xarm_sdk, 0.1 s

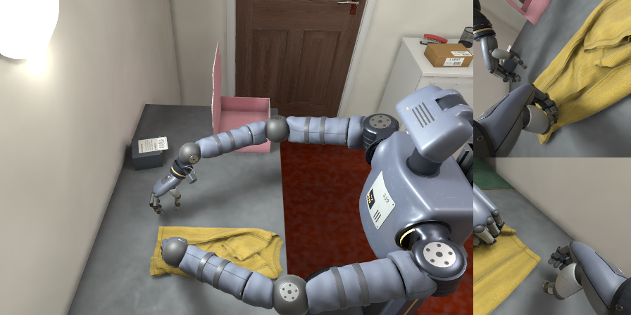R 750 -138 862, -6 20 -98, 96 29 0, 36, tips 15 22 124, 21 72 125, 4 72 125, -13 73 122, -28 74 109. L 702 49 827, 22 10 -97, -2 99 10, 0, tips 16 -43 122, 21 -57 125, 4 -56 124, -12 -53 122, -28 -55 109. Base. Camera 523 635 1879, -1 -71 -70, -100 0 1
right.set_servo_cartesian([749.5, -137.8, 862.4, 179.8, -11.9, 107.2])
right.set_gripper_position(314)
right.move_thumb(14.6, 21.7, 124.1)
right.move_index(21.0, 72.1, 125.3)
right.move_middle(4.0, 72.2, 125.4)
right.move_ring(-12.8, 72.8, 121.9)
right.move_little(-27.6, 74.4, 109.2)
left.set_servo_cartesian([702.1, 48.6, 826.6, 174.0, 12.8, 179.8])
left.set_gripper_position(0)
left.move_thumb(15.7, -43.0, 121.6)
left.move_index(21.0, -57.3, 125.1)
left.move_middle(3.8, -56.5, 124.3)
left.move_ring(-12.4, -52.9, 121.7)
left.move_little(-27.6, -54.6, 109.4)
base.move(0.0, 0.0, 0.0)

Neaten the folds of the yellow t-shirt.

right.set_servo_cartesian([749.5, -138.0, 862.4, 179.8, -11.9, 107.2])
right.set_gripper_position(316)
right.move_thumb(14.8, 20.9, 124.1)
right.move_index(21.0, 72.3, 125.3)
right.move_middle(4.0, 71.6, 125.3)
right.move_ring(-12.7, 72.2, 121.8)
left.set_servo_cartesian([702.6, 47.1, 834.5, 172.0, 13.8, 179.3])
left.move_thumb(16.8, -53.2, 117.4)
left.move_index(20.4, -48.4, 122.0)
left.move_middle(4.0, -53.5, 123.1)
left.move_ring(-12.4, -52.8, 121.7)
left.move_little(-27.5, -55.2, 109.4)
